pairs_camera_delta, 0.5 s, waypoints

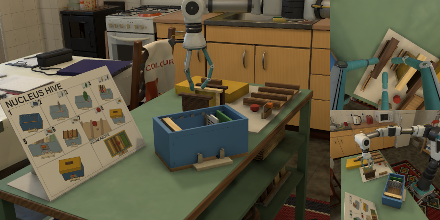R 115 -89 1699, 5 94 33, 54 -31 79, 35, tips 0 -24 199, 21 12 200, -21 12 199. Base. Camera 631, -5 -94 -34

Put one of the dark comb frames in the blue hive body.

position x=+2 y=+30 z=+10 rotation rx=+0.2 ry=+0.0 rz=+0.0 thumb thumb_x=+0 thumb_y=+0 thumb_z=+0 index index_x=+0 index_y=+0 index_z=+0 middle middle_x=+0 middle_y=+0 middle_z=+0 | base forward=+0 left=+0 turn_left=+0.0
